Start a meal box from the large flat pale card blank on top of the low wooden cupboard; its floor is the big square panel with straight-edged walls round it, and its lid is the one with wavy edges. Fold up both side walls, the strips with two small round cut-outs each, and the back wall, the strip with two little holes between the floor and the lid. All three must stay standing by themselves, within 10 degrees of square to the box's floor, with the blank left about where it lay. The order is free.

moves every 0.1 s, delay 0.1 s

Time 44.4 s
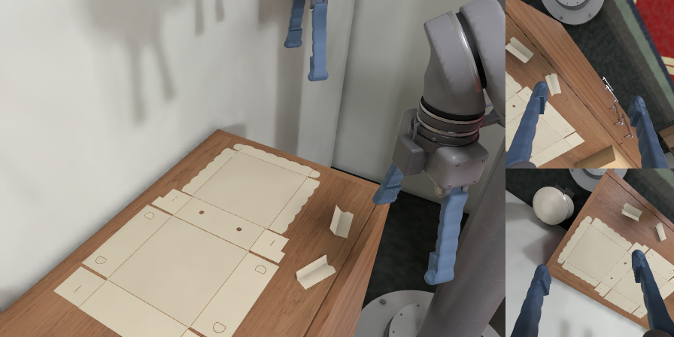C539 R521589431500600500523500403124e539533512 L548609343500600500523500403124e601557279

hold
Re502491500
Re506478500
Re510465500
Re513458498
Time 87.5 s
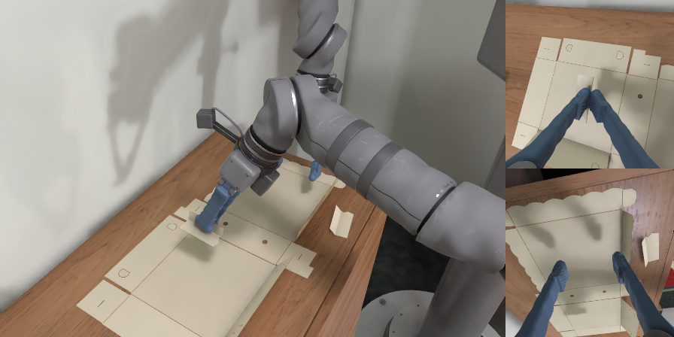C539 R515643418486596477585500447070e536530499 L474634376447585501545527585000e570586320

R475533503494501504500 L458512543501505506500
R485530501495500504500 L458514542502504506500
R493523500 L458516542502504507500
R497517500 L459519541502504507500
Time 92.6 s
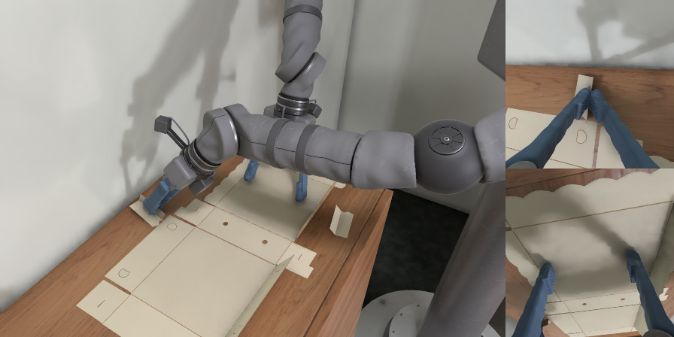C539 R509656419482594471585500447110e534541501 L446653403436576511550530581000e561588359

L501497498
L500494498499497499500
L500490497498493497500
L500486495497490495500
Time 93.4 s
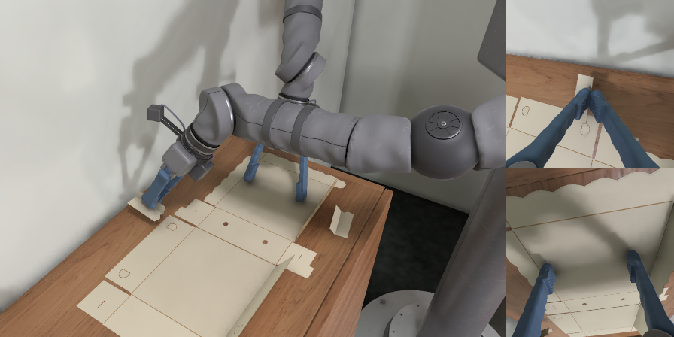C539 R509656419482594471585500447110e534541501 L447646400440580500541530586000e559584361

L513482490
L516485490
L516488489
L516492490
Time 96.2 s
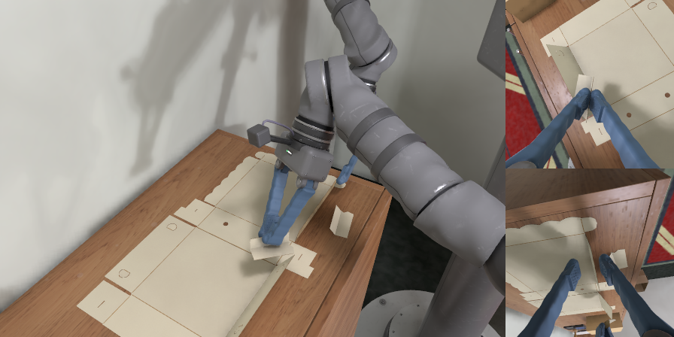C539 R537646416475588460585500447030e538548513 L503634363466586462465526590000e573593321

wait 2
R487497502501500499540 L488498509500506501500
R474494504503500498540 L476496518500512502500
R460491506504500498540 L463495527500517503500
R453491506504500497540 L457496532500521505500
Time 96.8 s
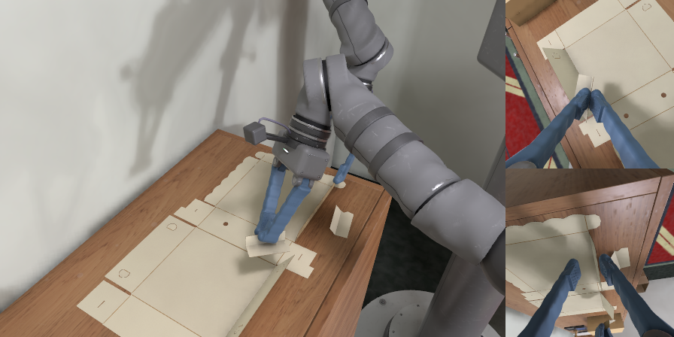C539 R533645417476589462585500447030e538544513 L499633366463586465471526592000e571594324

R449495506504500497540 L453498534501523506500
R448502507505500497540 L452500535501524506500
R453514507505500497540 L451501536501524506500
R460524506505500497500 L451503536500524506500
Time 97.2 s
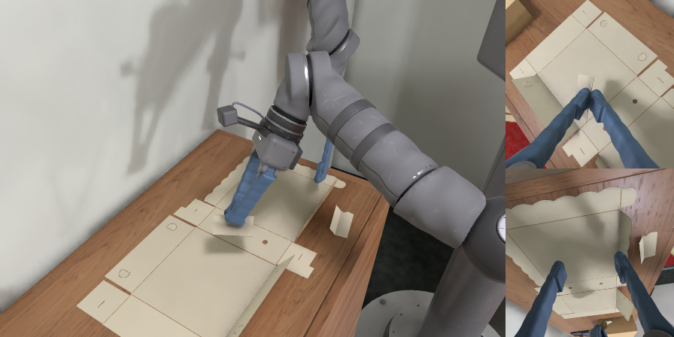C539 R515645419480592467585500447110e537539510 L483633378451584477496524597000e568593331

R473529504504500498500 L451505536500524506500
R485528502503500498500 L451506535501524506500
R494523501 L452509536501524506500
R497518501 L453511536501524506500
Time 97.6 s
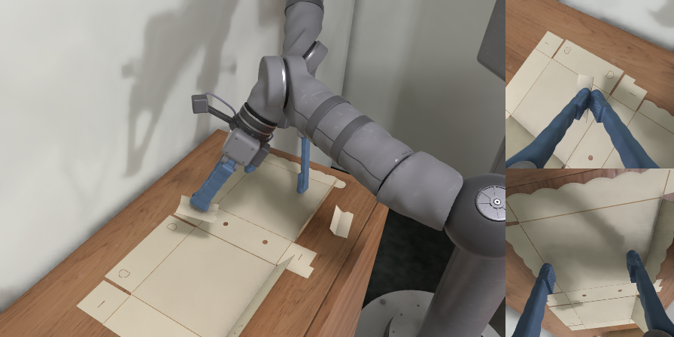C539 R508652420482594470585499447110e535543505 L469635388444582488516525596000e564590338

R499514500 L454514535501524506500
R500511500 L456519534501524506500
R500509500 L459525532501524506500
R501508500500500500500 L463531528501524506500
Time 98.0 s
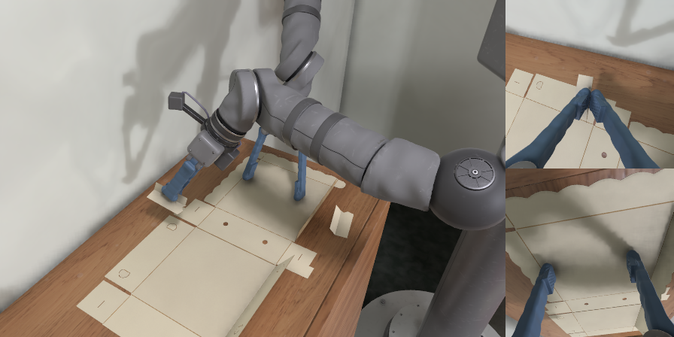C539 R508656420482594471585500447110e535545504 L455640399439579504539525588000e561587347

L473531520501520506500
L483528512500515505500
L491519506500509504500
L496511502
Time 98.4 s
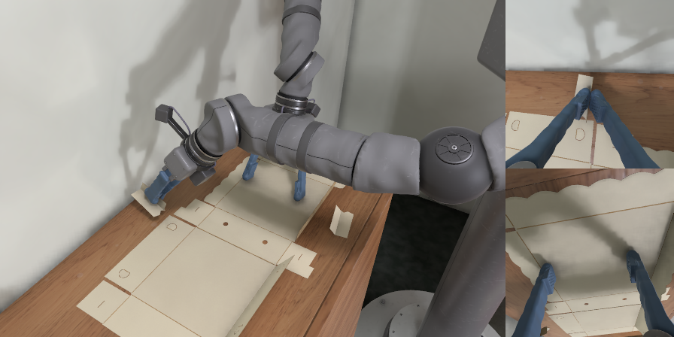C539 R508656420482594471585500447110e535545504 L447649405437576518555528579000e561588355

hold
hold
hold
hold
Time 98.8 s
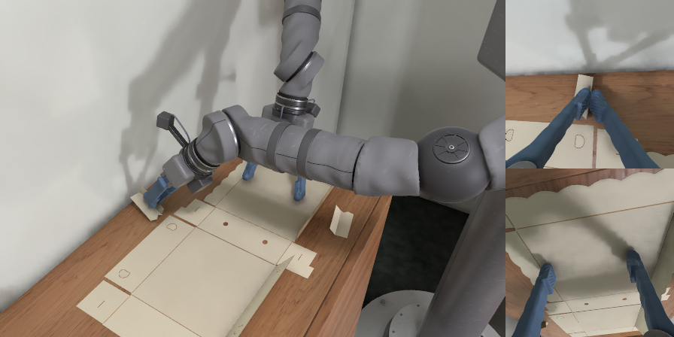C539 R508656420482594471585500447110e535545504 L446651406436575519557529577000e561588356

R501509500
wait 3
L499502500
L499504499500500499500
L499505499
L500505499
L500505500
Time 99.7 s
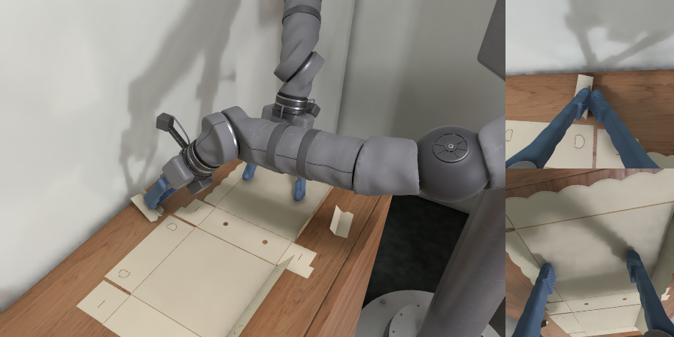C539 R508656420482594471585500447110e535545504 L446651405437575519557528577000e561588357

L500505500
L499505500
L499505500e499497501
hold
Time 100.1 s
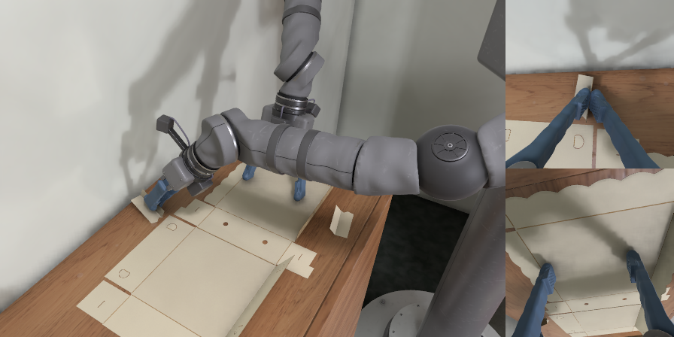C539 R508656420482594471585500447110e535545504 L446652405437575519557528577000e561588357

L500505499
hold
hold
hold
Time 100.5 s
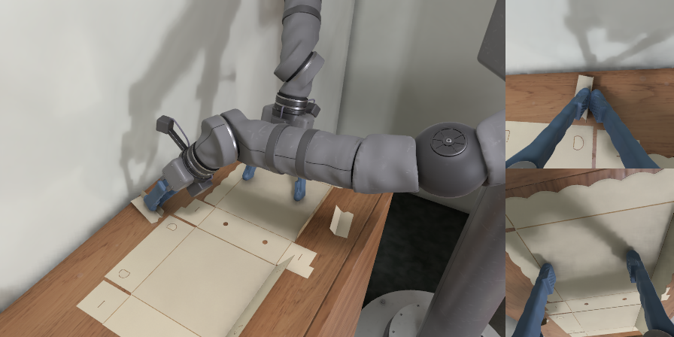C539 R508656420482594471585500447110e535545504 L446653406437575519557528577000e561588357

hold
L502504498
hold
L503504497
L503504497
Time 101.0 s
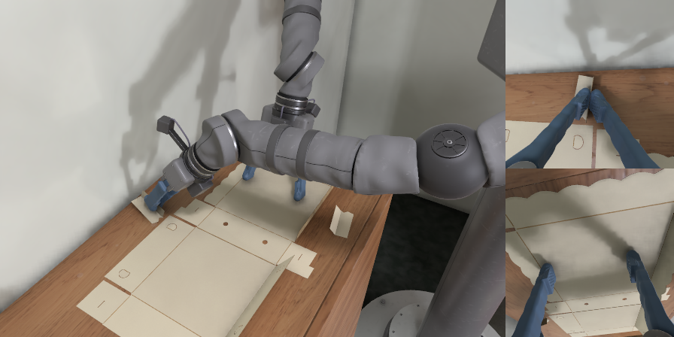C539 R508656420482594471585500447110e535545504 L446653405437575519557528577000e561588356

L504504496
hold
L504503497
L504503497
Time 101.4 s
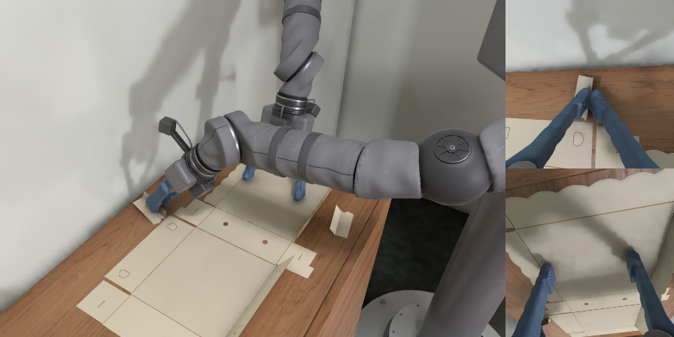C539 R508656420482594471585500447110e535545504 L447653405437575519557528577000e561589354

L504503496
L499501500
L499502500
hold
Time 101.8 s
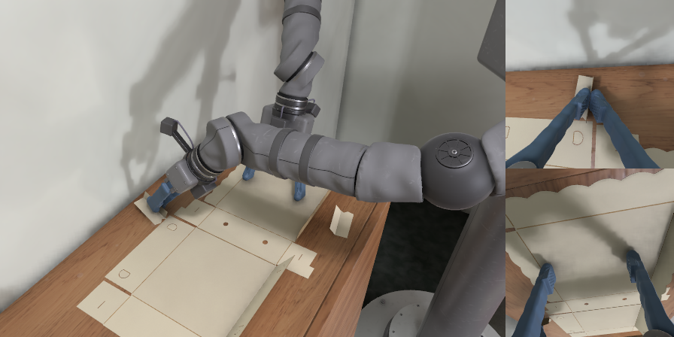C539 R508656420482594471585500447110e535545504 L447653405437575519557528577000e561589354

hold
hold
L499502500
L499502499
L500502499
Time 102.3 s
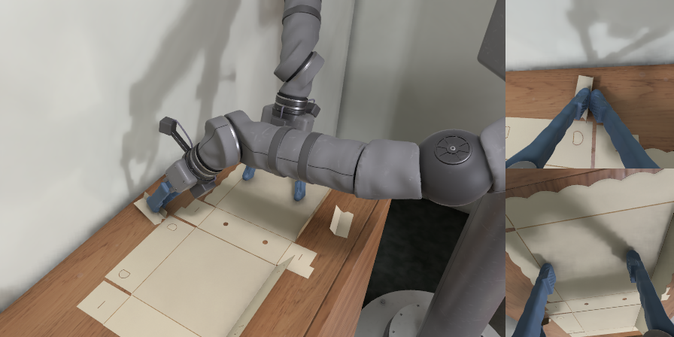C539 R508656420482594471585500447110e535545504 L447653405437575519557528577000e561589354

L500501498
L501499498501500499500
L500497498503500498500
L500495498506499495500e497492498
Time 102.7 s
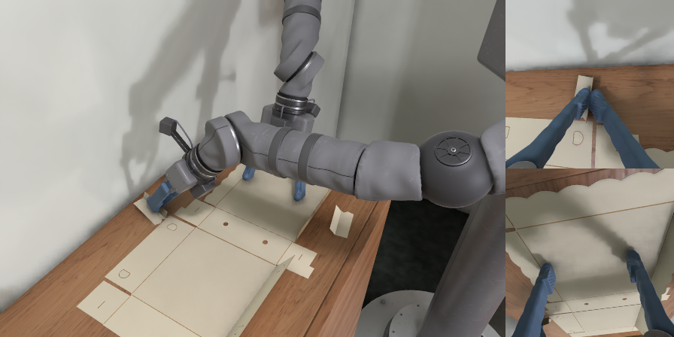C539 R508656420482594471585500447110e535545504 L447653405437575520557527577000e561589354

L500494497508497492500e492478497
L499493495508492492500e491474497
L498493493506486494500e492478499
L498493491503481496500
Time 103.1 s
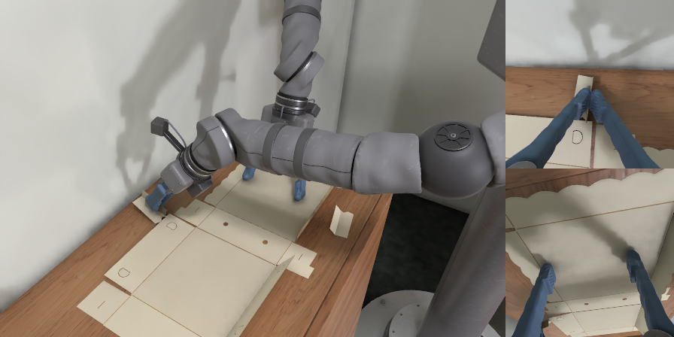C539 R508656420482594471585500447110e535545504 L447650404441577523554516583000e559583353

L499493491501478498500
L500492491500479499500
L501491491500482500500
L503489493499488500500
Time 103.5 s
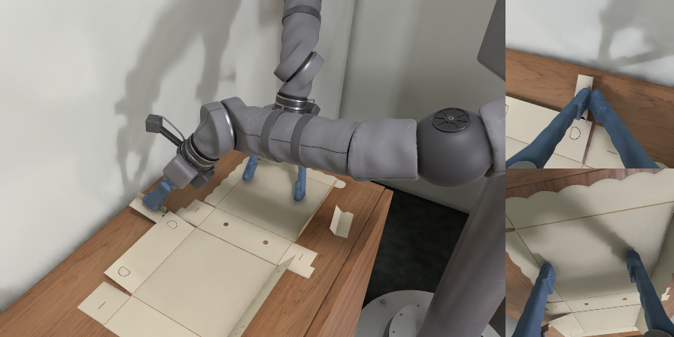C539 R508656420482594471585500447110e535545504 L447648401439578511534514593000e558580354

L504488494
R500509500 L504491496498497500500
hold
hold
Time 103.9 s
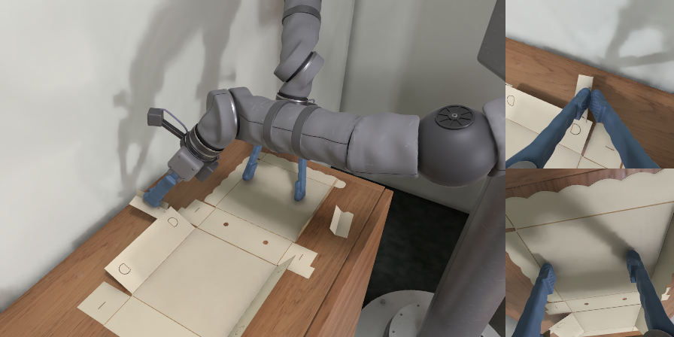C539 R508656420482594471585500447110e535545504 L448645400438578506528516595000e558578352

L500501499500500500500
hold
hold
L503497498498500500500
L506492496497500501500
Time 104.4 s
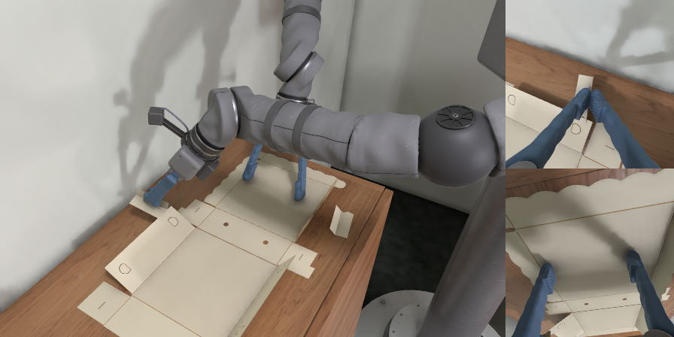C539 R508656420482594471585500447110e535545504 L448645400437578506528516595000e558578351

L510488494496500501500
L512488492496501501500
L515489490
L516490489
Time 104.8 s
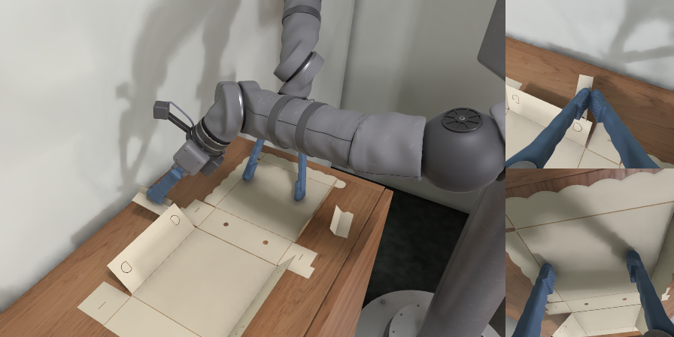C539 R508656420482594471585500447110e535545504 L451641398436577503528520594000e558576345

L516492490499500500500
L514494491
L510497494
L504496496
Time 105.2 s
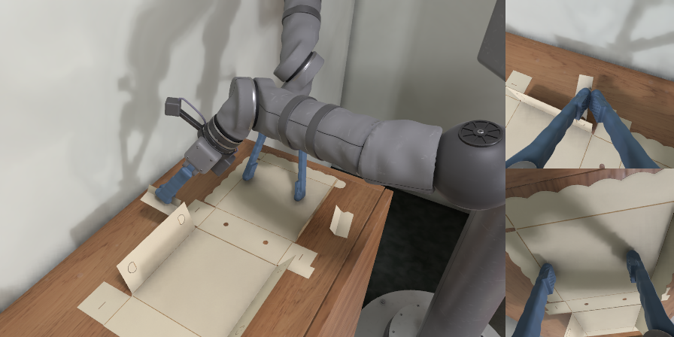C539 R508656420482594471585500447110e535545504 L457638395436577502528521594000e559576338

L496485499
L491471498
L499464488500496499500
R501507500500501500490 L512465476500493498500e502476477
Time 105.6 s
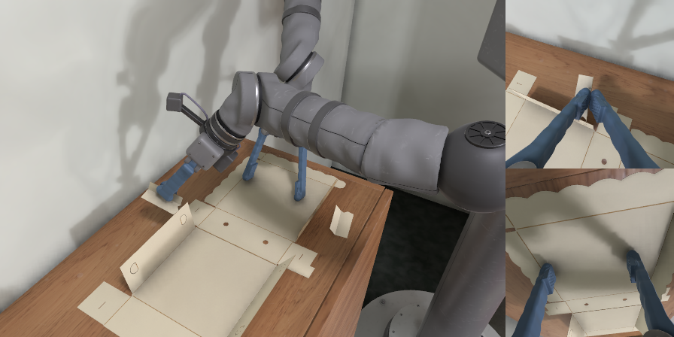C539 R508656420482594471585500447110e535545504 L456633394436577502528521594000e559572337

R504495500500501500490 L528476467500487496500
R509482499500501500490 L538487464500483495500
R520471497498500501500 L546497465499480494500
R530464496496500502460 L549502466499478494500
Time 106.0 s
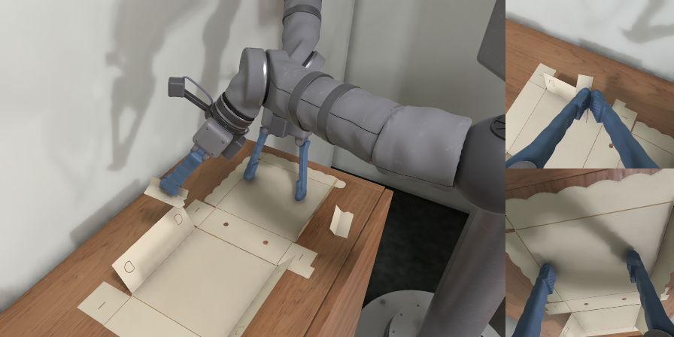C539 R509653420482594471585500447101e535542505 L464625384439579493516520597000e561567327

R541470494495499503460 L551507467499477493500
R548478494494500504460 L552510469499477493500
R553489493494499504460 L552512471499477493500
R553497493494500503462 L553513472499477493500
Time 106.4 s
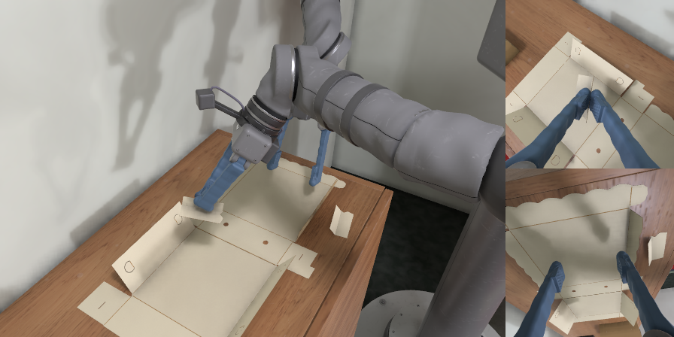C539 R522644418478592466585500447060e538540511 L480627374447583479494520598000e563565320

R545504493495500503500 L553514474499477493500
R533508495496500502500 L552514475499478493500
R519507497 L545513479499481494500
R509504498 L535510484499485495500
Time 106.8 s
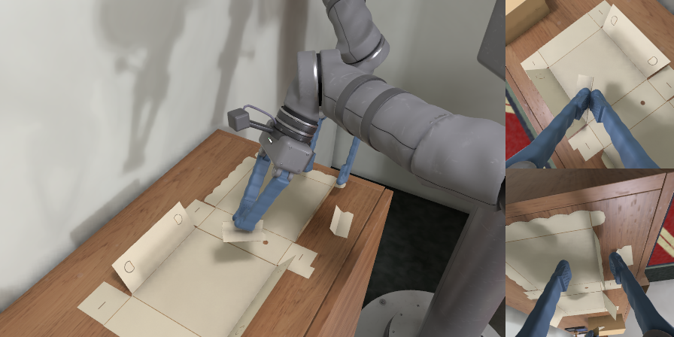C539 R536645416475589461585501447060e538546512 L497631366459586468472522593000e565564316

R504501499499500500500 L522507490
L511503495499495498500
R500500500
hold
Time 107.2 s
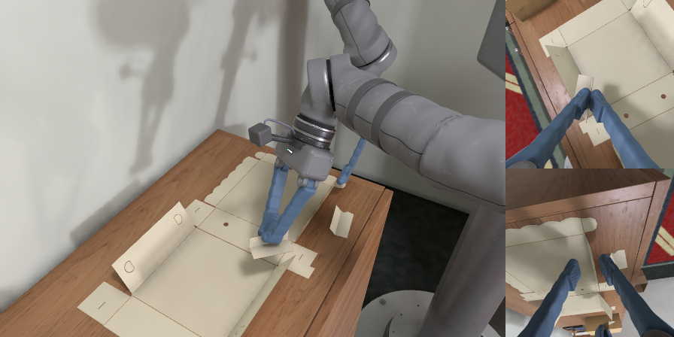C539 R537646416475588460585500447031e538547513 L504633363466586463463524590000e566562315

hold
hold
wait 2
R500511500500499500500e500514502
R500521500e501526504
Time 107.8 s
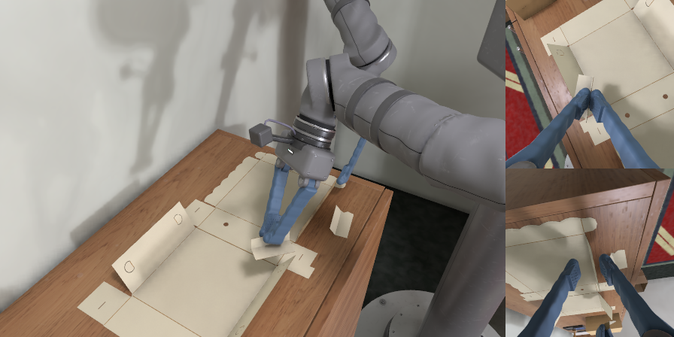C539 R537646416475588460585500447031e538548513 L504633363466587463463524590000e566562315

R500525501e501530504
R500522501e501524502
R500514500e500514500
hold
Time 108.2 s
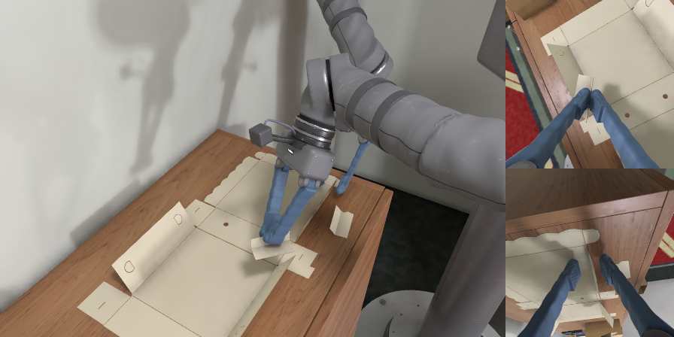C539 R537653416476588460585500448031e538556514 L504633363466587463463524590000e566562315

hold
R500501500500500500470
hold
hold
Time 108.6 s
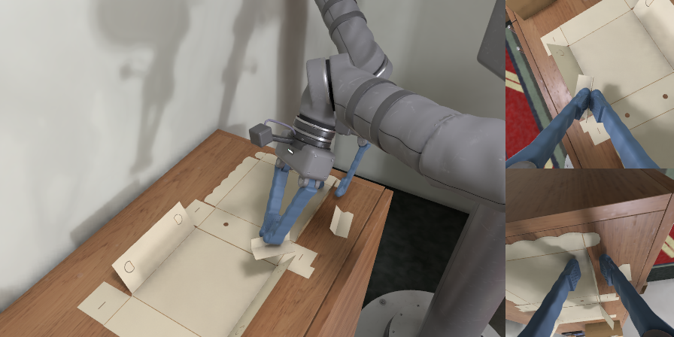C539 R537654416476588460585500448026e538556513 L504633363466587463463524590000e566562315

hold
hold
hold
R499500501
R495500505
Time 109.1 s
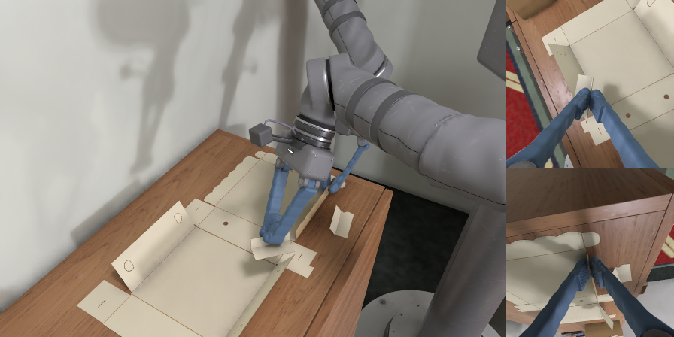C539 R537654416476588460585500448000e538556513 L504633363466587463463524590000e566562315

R491500511e507502515 L502501500
R491500518e512506525 L510501502500498499500
R495500523 L520502503500495499500
R500500526 L529505505500493498500
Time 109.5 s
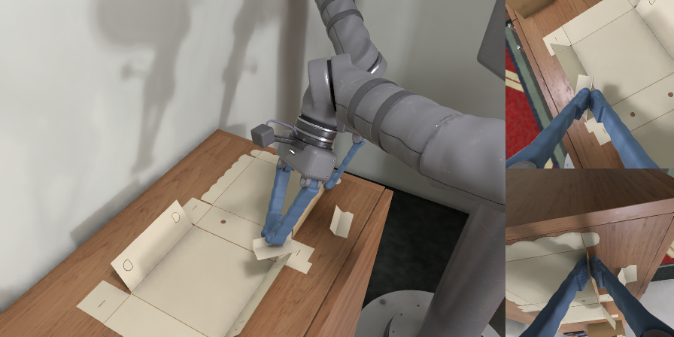C539 R535654420476588460585500448000e541557520 L506633364467587463461524589000e566562315

R505500526 L534509506500491498500
R507500522 L534515506500491497500
R506500517500500500500e513504520 L532520506500491497500
R504500510e509505514 L526527504500491497500
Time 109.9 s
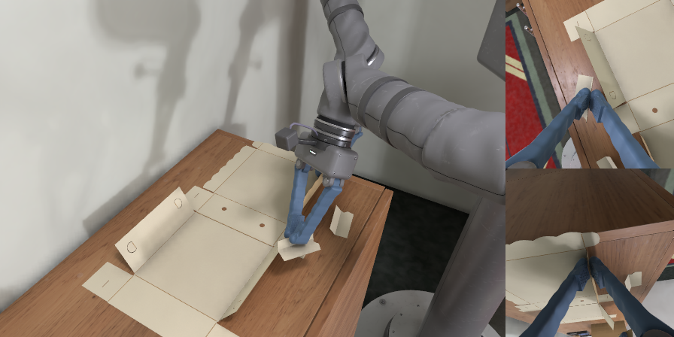C539 R536654428476588460585500448000e545557527 L517637365473587460454525585000e565561316

L521532503500492498500
L514536502500494498500
L509537501
L504532501
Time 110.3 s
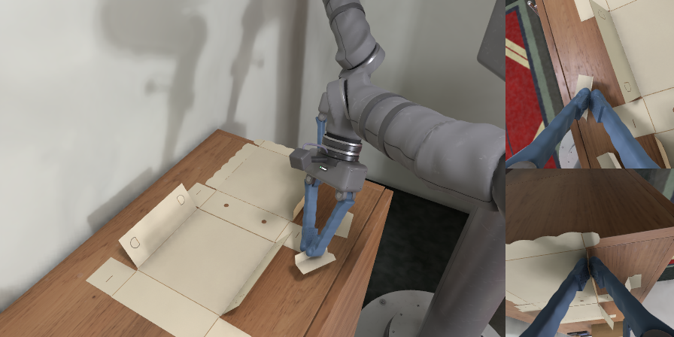C539 R537654429476588460585500448000e547558529 L522648366478588458448526581000e564566319

L502526501500500500510
L501516501500500501506
hold
hold
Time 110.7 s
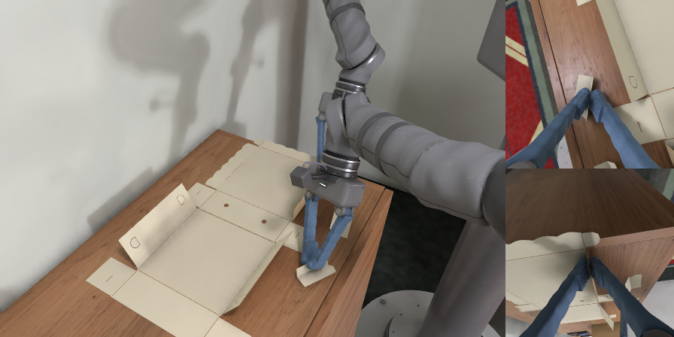C539 R537654429476588460585500448000e547558529 L523654367478588458448526581014e565571320

L500501499500500500506
L500499499
hold
hold
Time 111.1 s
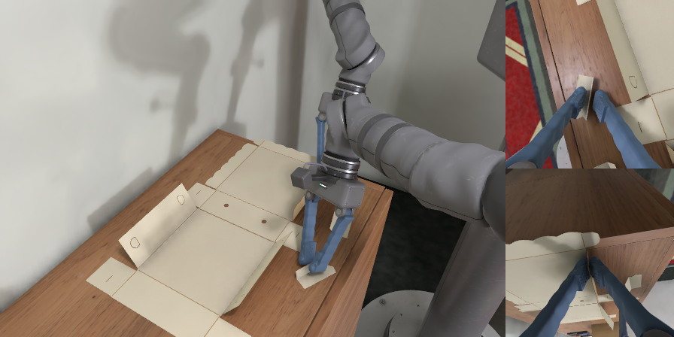C539 R537654429476588460585500448000e547558529 L523654366478588458448526581014e565571320

L500499500
L499500501
hold
hold
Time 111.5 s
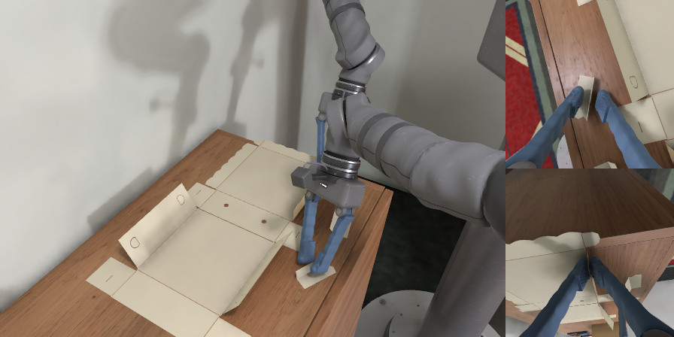C539 R537654429476588460585500448000e547558529 L523654366478588458448526581020e565571320

hold
hold
L498483499501500500500
L496467499502500501500
L490455498507498503500
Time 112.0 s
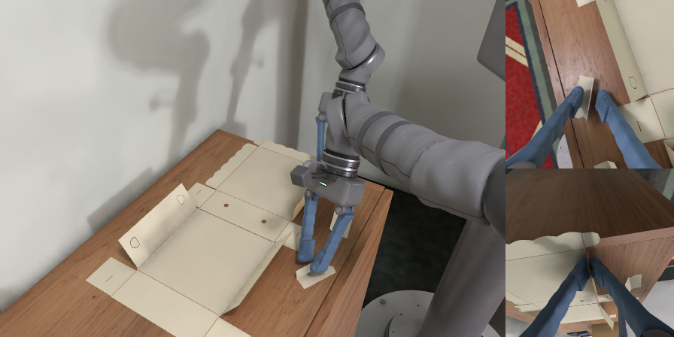C539 R537654429476588460585500448000e547558529 L522650366477588458448525581020e564568319

L486455498513496505540
L478459497518495507540
L472464496521494508540
L466469497521494509540
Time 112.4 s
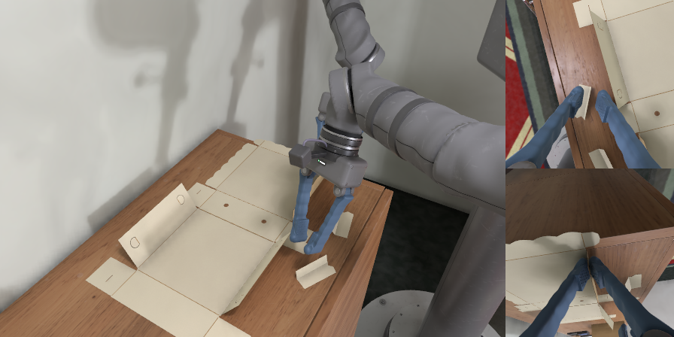C539 R537654429476588460585500448000e547558529 L516637366473592472443508582036e569562309

L461475497521494509540
L457482499521494509525
L454487500522494509500
L452493502522494510500
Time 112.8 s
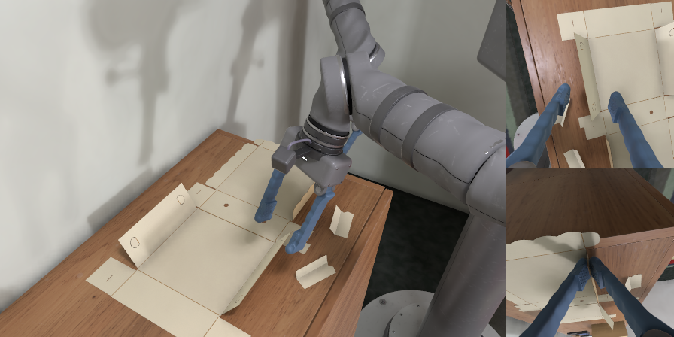C539 R537654429476588460585500448000e547558529 L503630365466594492437484576073e574565303

L451496503522494510500
L451501506521494510500
L452504508521495510500
L453507510521494510500
